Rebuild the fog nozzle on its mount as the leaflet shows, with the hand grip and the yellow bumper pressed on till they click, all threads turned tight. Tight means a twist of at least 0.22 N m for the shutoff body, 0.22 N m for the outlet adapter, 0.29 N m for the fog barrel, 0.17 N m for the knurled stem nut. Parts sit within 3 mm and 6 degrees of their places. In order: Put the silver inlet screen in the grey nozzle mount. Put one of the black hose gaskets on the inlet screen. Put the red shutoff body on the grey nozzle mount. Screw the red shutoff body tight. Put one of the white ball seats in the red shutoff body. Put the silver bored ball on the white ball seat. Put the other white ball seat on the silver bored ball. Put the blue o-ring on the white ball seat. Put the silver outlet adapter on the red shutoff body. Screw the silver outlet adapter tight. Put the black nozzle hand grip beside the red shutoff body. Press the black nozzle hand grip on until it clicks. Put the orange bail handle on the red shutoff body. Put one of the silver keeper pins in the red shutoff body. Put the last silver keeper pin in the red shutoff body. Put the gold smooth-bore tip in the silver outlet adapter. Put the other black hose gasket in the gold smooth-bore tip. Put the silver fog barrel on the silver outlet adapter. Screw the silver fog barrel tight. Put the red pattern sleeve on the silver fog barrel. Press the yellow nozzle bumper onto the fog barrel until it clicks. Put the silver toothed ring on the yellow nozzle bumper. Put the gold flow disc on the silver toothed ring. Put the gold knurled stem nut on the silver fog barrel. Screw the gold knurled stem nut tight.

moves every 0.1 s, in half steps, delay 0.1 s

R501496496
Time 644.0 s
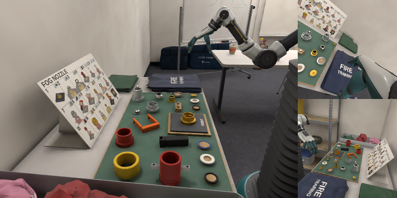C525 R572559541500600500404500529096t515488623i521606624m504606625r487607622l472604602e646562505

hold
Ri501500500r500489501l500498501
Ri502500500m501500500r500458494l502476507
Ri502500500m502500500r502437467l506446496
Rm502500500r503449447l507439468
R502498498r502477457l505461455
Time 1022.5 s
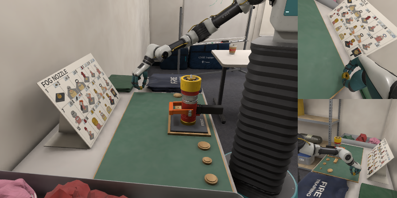C525 R487603526499600500416499445017t514531624i524562625m506563625r490542557l478541552e579532572

R551430425498468500500t503519494r500502499l500501499
R552434421498470500500
R552438421500472498500
R552438417500474498500
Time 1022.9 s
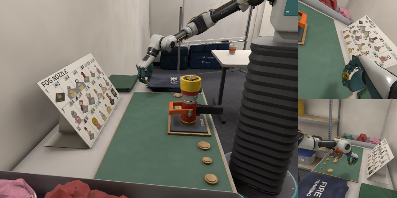C525 R497589511499600500431499428017t514531624i524561625m506563625r490543556l478542551e576524576

R552440417500476500500
R553442415498476500500
R553446415498476500500
R553448415500476498500
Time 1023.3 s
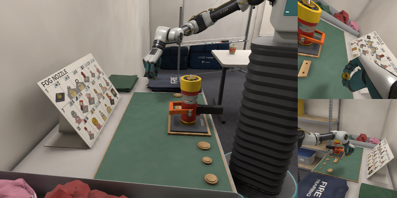C525 R507578494499600499444499417017t514531624i524561625m506563625r490543556l478542551e575527572

R555448414500476500500
R553450413500476500500
R555452414500476500500
R556452412500474498500
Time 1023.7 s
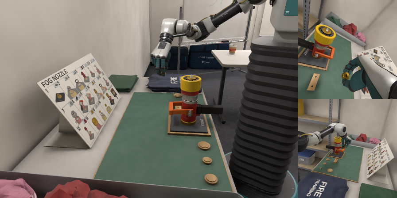C525 R518568477499600500459499409017t514531624i524561625m506563625r490543556l478542551e577539557

R556452412500474500500
R556454412500472500500
R555456414500470500500
R555458416500468498500
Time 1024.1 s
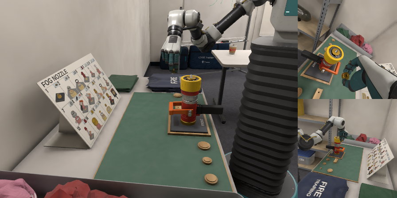C525 R529559459500600500477500403017t514531624i524561625m506563625r490543556l478542551e580548533

R552464421500466500500
R545472432500464500500
R533482452500464500500
R523490468500464500500
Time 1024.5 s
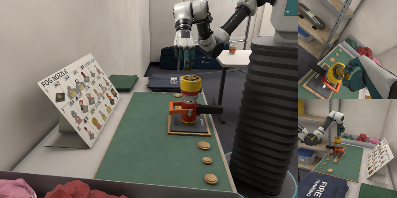C525 R539553443500600500502500400017t514531624i524561625m506563625r490543556l478542551e583547513

R513496486500478500500
hold
hold
R502496500
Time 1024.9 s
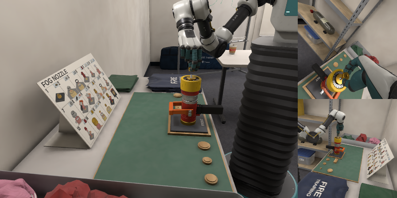C525 R541553440500600500515500401017t514531624i524561625m506563625r490543556l478542551e583546510

R502500500
R502512500
R503522503
R503518505
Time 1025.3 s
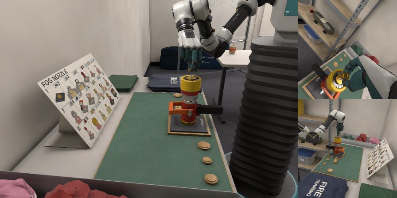C525 R540555440500600500515500401017t514531624i524561625m506563625r490543556l478542551e583547511

hold
hold
hold
R504506499
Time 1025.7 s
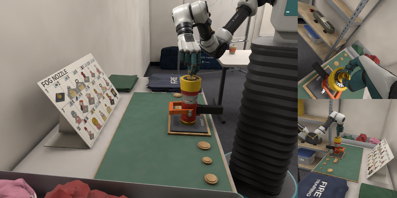C525 R540557441500600500515500401017t514531624i524561625m506563625r490543556l478542551e583548512

R504516499
R504514501
hold
hold
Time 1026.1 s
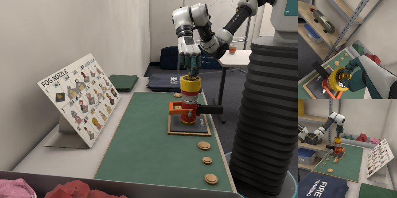C525 R540559441500600500515500401016t514531624i524561625m506563625r490543556l478542551e584549512

R502498498500544500500t502510497i499494498m500496498
R502496498500586500500t500499500i500499500m500499500
R502496498500608502500t500501500
R502496498500608502500
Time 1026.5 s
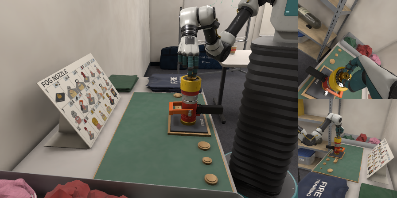C525 R540559441500600500469500405019t514529625i524562626m506563625r490543556l478542551e593555510

R502496500502610502500m500499500
R502498500502608500500
R502498500502610500500
R502498500502612500500t502503499
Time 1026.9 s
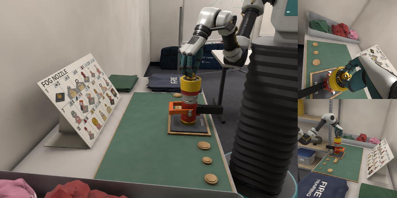C525 R540559441501600499412500453019t513529625i524562626m506563625r490543556l478542551e610557495

R502496500502614502500t502504499m500499499
R502496502502614502500
R502496502502612500500t502504499i499498499
R502496500502608500500t502500499i499502499m500503499
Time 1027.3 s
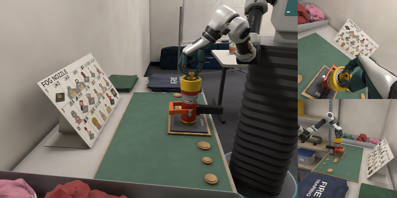C525 R540559441500600500405501530018t514529624i524562626m506563625r490543556l478542551e614550483

R502496500502576502500t502496500i499508499m500508500r500499502l500499501
R502496502502528502500t502496500i499509500m501509501r500498506l501498505
R503496503500498500500t502497500i500506500m501504501r500498504l501497505
R504494501500488500500t500498500i500501500r500498506l501498505
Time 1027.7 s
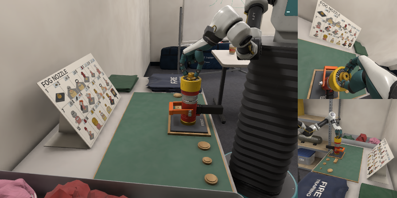C525 R540559441500600501419499558031t516525624i523570625m506571625r490541560l479540555e611545478

R504496499498456500500t499499500m500498500r500499505l500500503
R504498499500416500500l500500503
R504498501500390500500
R504496501500386500500r500500501
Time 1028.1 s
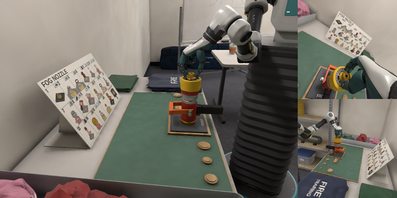C525 R540559441500600500401500513030t515524624i523570625m506569625r490540565l478539558e615552485

R502496500500382500500r500500501l501500501
R502496500500384500500
R502496500498386500500
R504496501498390500500
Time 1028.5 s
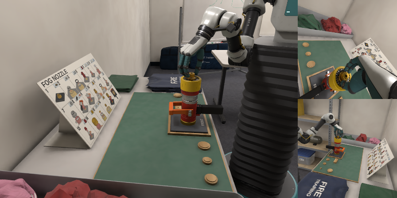C525 R540559441500600500422500437030t515524624i523570625m506569625r490540566l479539559e607557499

R504496501498394500500
R506496501500394500500
R504496501500392498500
R504496501500388498500
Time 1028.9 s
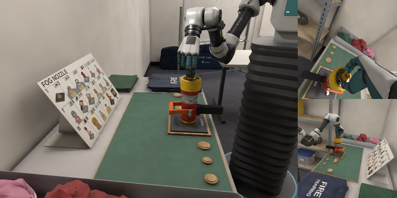C525 R541559441499600501487501401030t515524624i523570625m506569625r490540566l479539559e590553511

R502496500498386498500t500504500i501497500m500496500
R502496502498384498500
R502496502498404498500t500504500i500497500m500495500
Rt500504500i500496500m500496500
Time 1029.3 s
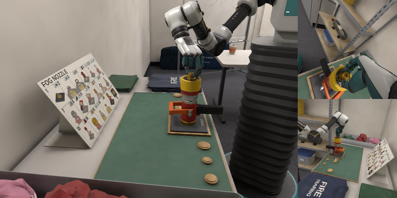C525 R540559441500600500559500419023t515528624i524567625m506565625r490540566l479539559e579541506

R504496501500492500500t500504500
R503496503500508500500t500499500i500496500
R503496503500528500500t500510497i499498499m500496498r500500499
R502498500502568500500t502521493i498493498m499490496r500500497l500500498
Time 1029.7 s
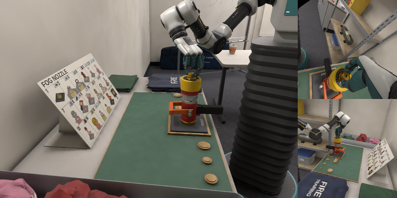C525 R541559441500600500557499418019t515529624i524562625m506564625r490540566l479539559e579541506

R502498498502602500500t502523492i499492497m499488495
R504496499500614502500t502518494i499493498m500489496r500500497l501500497
R504496499500616502500t502521493i499490497m500487495r500500497
R502496498500612502500t503524491i498489496m500486494l501500498
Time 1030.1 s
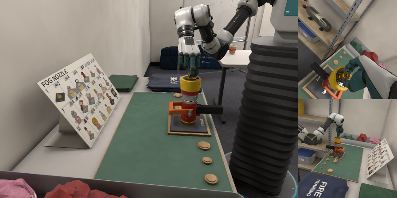C525 R540559441500600500486500401016t515531624i524562624m506563625r490540562l479539556e590553512

R502496498500606500500t503526490i498488496m499485493r500500497l500500498
R502496498500606500500t503525491i498490497m499486494l500500498
R500496498502608500500t503523491i498491497m499487494r500501497l500500498
R500496500502610500500t503521492i498492497m500488495r500501497l500501498
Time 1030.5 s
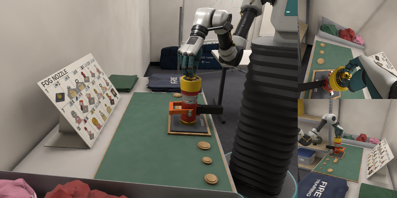C525 R540559441501600499422500438016t515531624i524562625m506562625r490540559l479539554e607557500

R500496500502612500500t502519494i499493498m500490496l500501498
R500496500504616501500t501517495i499494498m500491496r500501498
R502498500504616501500t500516495l500501499
R502498500502616500500t500515495i499495498m500492496r499501499
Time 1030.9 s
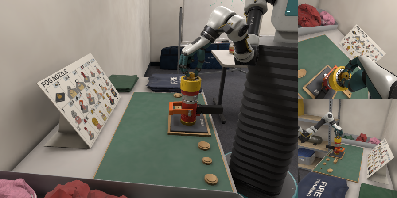C525 R540559441500600500401500513016t516531624i524562624m506562625r490542557l479541552e615552485

R502496502502610500500t500514496m500493497r499501499l500501499
R502496502502572502500t501515496m500492497
R502496502502528502500t502520493i499493498m499490496r500501499
Rt503522492m499489495
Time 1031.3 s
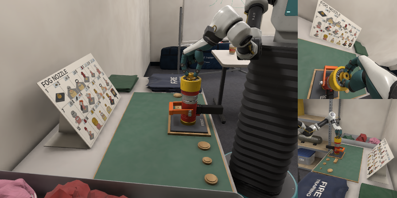C525 R540560441499600501420499561017t515530624i524561624m506562625r490542556l478542551e611544478

Rt503523492i499492498m500488495
Rt502517495i499494499m500492497
R502496502500496500500t500506499i499498499m500497499
R502496502498492500500t499499500i500501500m499501500
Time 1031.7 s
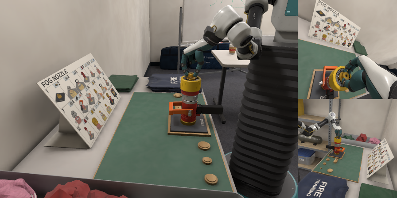C525 R540559441499600501420499560017t516530624i524561625m506562625r490543556l478542551e611544478

R502496502498490500500t499497500i500503500m500504500
R502496500500484500500t499496500i500505500m500505500
R504498499500448500500i500504500
R504498499500410500500i500501500
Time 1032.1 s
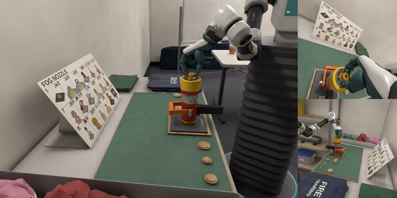C525 R540559441500600500411500546026t515525625i524566625m506567625r490543556l478542551e613547480

R506498501500388500500i500501500m500502500r500499502l500499501
R504496501500384500500t500499500i500502501m500502500r500498506l501498505
R502496500500384500500r500499504l500499504
R502496500500384500500i500502500r500499503l501498504
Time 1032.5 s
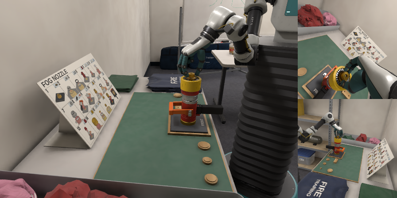C525 R540560441500600500405500468029t515525624i524568625m506569625r490541560l478540554e612556492

R504496501498388500500i500501500r500499505l500499504
R504496499498392500500l501499504
R504496501498394500500r500500504
R504496501500394500500
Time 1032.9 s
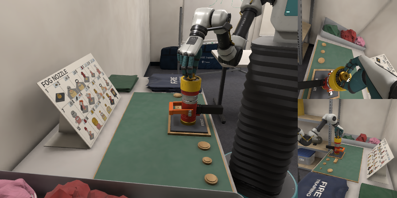C525 R540560441499600500455500411030t515524624i524569625m506569625r490540565l479539559e597556507

R504496501500392498500
R504496501500388498500t500502500i500499500m501499500l500500501
R502496502498386498500t500506500i500495500m501495500
R502496502498384498500
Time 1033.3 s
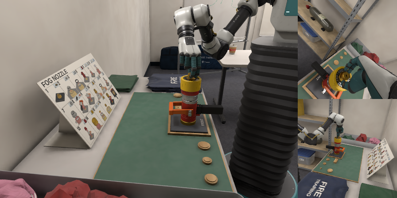C525 R540560441499600500531500405026t515526625i524568625m507567625r490540566l479539560e583547511

R502494500498414498500t500505500i500495500m500495500
R504494499t500504499i499498499m499498499l500500499
R504496501500496500500t501516495i499494498m499494497r500500498l500501498
R503496503500510500500t503527490i498489496m499490495r500500497l501500497
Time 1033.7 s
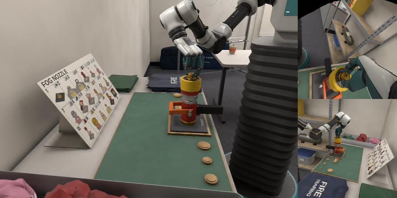C525 R540560441500600499563499423019t515530624i523563625m506563624r490540565l478539559e579540505

R504496501500538500500t503528489i498488496m500489495r500500497l501501497
R504496499502576500500t504527489i498488496m500488495r500500497
R504496499502604500500t504528488i498486495m500487494r500500497l501501498
R504496499500614500500t503527489m499487495r500500497l500500498
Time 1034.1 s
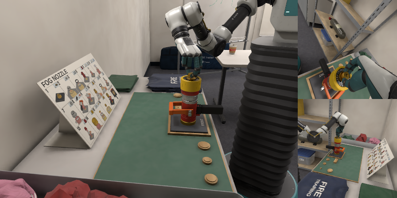C525 R540560441500600500523500403016t515532624i524563625m506563624r490540561l479540556e583548512

R504496499500614502500t503526490i498487496r500500497l500500498
R503496497500610502500t503524491i498488496m500489495l500500498
R503496497500608502500t502520493i498490497m500491496r500501497l500501498
R500496498502608500500t502518494i499492498m500492497l500501498
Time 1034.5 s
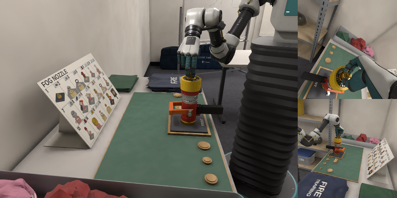C525 R540560441500600499447499415016t515531624i524562625m506563624r490541558l479540553e599557507

R500496498502608500500t502516495i499493498m500494498
R500496500502612500500t502514496i499494498r499501499l500501499
R500496500502614500500t501514496m500495498l500501499
R500496500504616501500t501513496i499495498r500501499
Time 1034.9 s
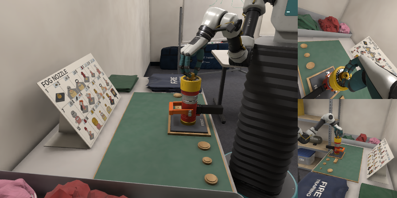C525 R540560441501600499403500477017t515530624i524562625m506563624r490542557l478542551e613555491

R502496500504616501500t501515495r500502499
R502496500504616501500t501516495i499494498m500494498
R502496502502602500500t501511497i499496499m500496499r500501500
R502496502502558502500t500502500i500499500m500499500r500499500
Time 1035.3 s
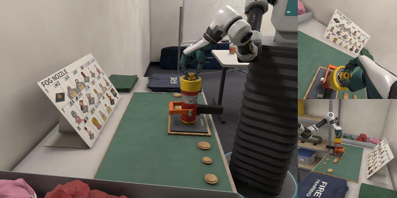C525 R540560441500600500415500552017t515530624i524562625m506563625r490543556l478542551e612546479

R502496502502516500500t500498500i500502500m500501500
R502496502500494500500t500497500i500504500m500504500r500499500
R502496502500478498500t501496500i500505500m500505500
R504498501500440498500i500503500
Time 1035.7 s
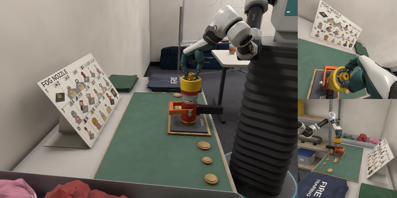C525 R540559441500600500416500554025t515526625i524566625m506566625r490542556l478542551e612546479

R504498499500404500500
R506498501500388502500t500499500i500501500r500498502l500499501
R504496501500386502500m500501500r500498506l501498505
R504496501500384500500i500502501r500499505l500499504
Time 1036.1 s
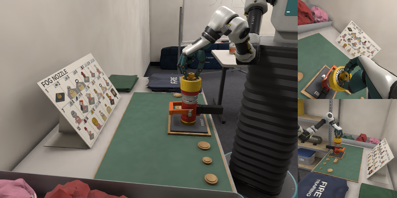C525 R540560441500600500401500485029t515524625i524568625m506568625r490540558l478541553e614555489

R502496500500384500500l500499503
R502496500500388500500r500500502l501498503
R504496499498390500500r500500502
R506496499498394498500r500500502l501499503
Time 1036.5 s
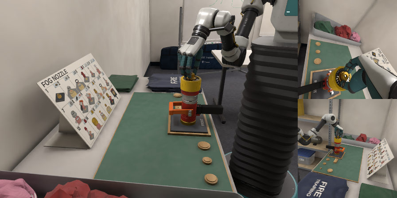C525 R540560441499600500442500418030t515524625i524569626m506569625r490540563l479538557e601557505

R506496501500396498500r500500502
R503496503500390498500r500500502
R502498502500386498500t500505500i499495500m500497501r500500502l500501501
R502496502498386498500t500506500i499494500m500496501
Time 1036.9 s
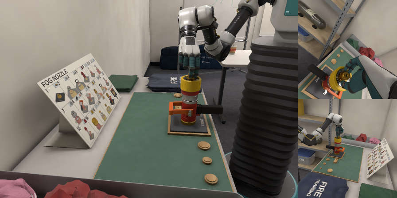C525 R540560441499600501515501401028t515525625i524568626m506568625r490540565l479538559e585549512

R502496500498388498500t500506500i500494500m500495500
R502494500498424498500t500503499i500498499m500498499
R504494499500470500500t501512496i499493498m500494497r500500499l500500499
R504496501500500500500t501523492i498489497m500490496r500500497l500500497
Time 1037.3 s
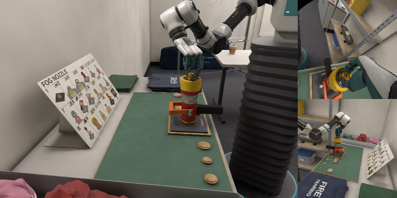C525 R540560441500600500564500423019t516530624i524563625m506564625r490540566l479539559e579540505

R504496501500512500500i498489497l501500497
R502496500500544500500t501521493i499491497r500500497
R502496500502584500500t501519494i499492497m500492497r500500497l501501498
R504496501500610502500t501516495i499493498l501500498
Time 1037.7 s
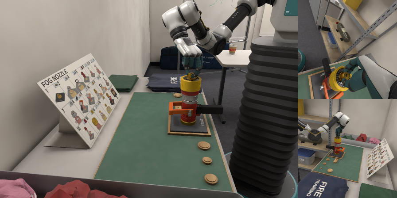C525 R540560441500600500538500408016t515531624i524561625m506564625r490540562l479539556e581545510

R504496499500616502500m500493497r500500497l500500498
R502496498500614500500t502516495r500500497l500500498
R500496498500608500500m499492497l500500498
R500496498500608500500t503515495r500501498l500501498
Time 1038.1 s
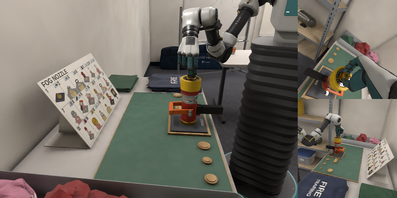C525 R540560441500600499460500408017t515531624i524562625m506564625r491540559l479540553e596556509

R500496500502606500500t502514496i499494498m499493498
R500496500502608500500t502513496m500494498r499501499l500501499
R500496500504610501500t501512496m500495498r499501499l500501499
R500496500504616501500i499495498m500496498
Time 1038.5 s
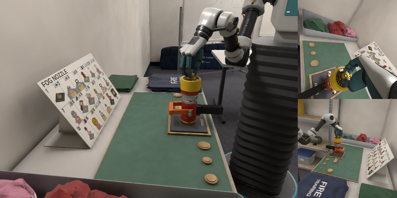C525 R540560441501600499408500461017t515530624i524561625m506563625r490541557l478541552e611556494

R502496502504616501500t501512497r500501499l500501499
R502496502502616500500t502515496i499495498m500495498r500501499
R502496502502614502500t502518494i498492497m500493497r500502499
R501496504502596502500t502519494
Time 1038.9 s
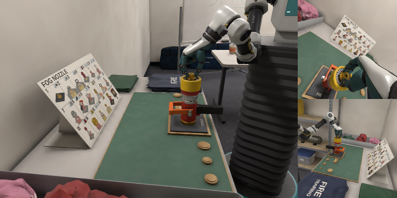C525 R540560441500600500409501540016t515531624i524561625m506563624r490542556l478542551e613548481

R501496504502554502500
hold
hold
hold
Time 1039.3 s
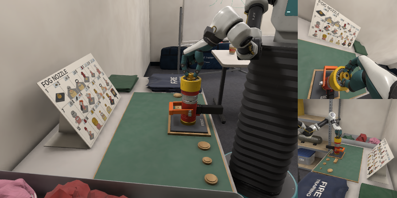C525 R540560441499600500421499561016t515531624i524561625m506562624r490543556l478542551e611545478

R502494502500496498500t501511497i499496499m500496499
R502494502500492498500t500501500i500499500m500499500
R502494502500490500500t500498500i500502500m500502500
R502496502500482500500t500496500i500504500m500504500
R504498501498448500500t500497500i500505500m500505500
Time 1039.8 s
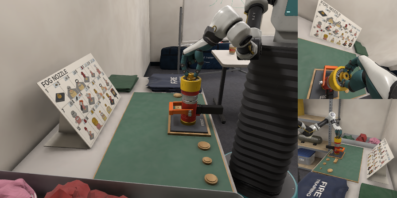C525 R540559441500600501418499557021t515527625i524562625m506564624r490543556l478542551e612545479

R504498501498410500500m500503500
R504496501500388500500
R504496501500384502500t500499499i500502500m500501500r500500503l500499501
R504496501500386502500r500498506l501498505
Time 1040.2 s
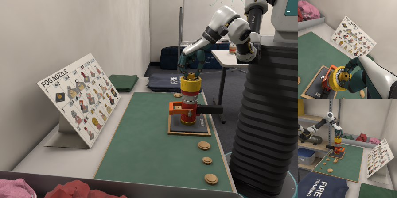C525 R540560441500600500400500498027t515525625i524567625m506567624r490543556l478542551e614554489

R502496500500384500500t500499500m500502501r500496505l500498504
R502496500500388500500i500501500r500498505l501498504
R504496501498390500500r500501503l500499504
R506498499498392500500r500501503
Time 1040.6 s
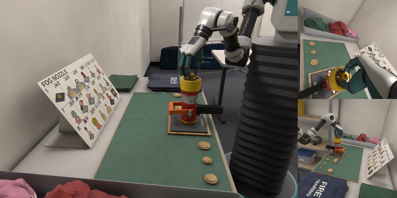C525 R540560441499600501432500427030t515524624i524569625m506569625r490540562l478539556e602557504

R506496501498394498500r500500502l500500503
R504496501500392498500
R502496500500388498500t500502500m501499500r500499502
R502496500500386498500t500506500i500496501m501495500
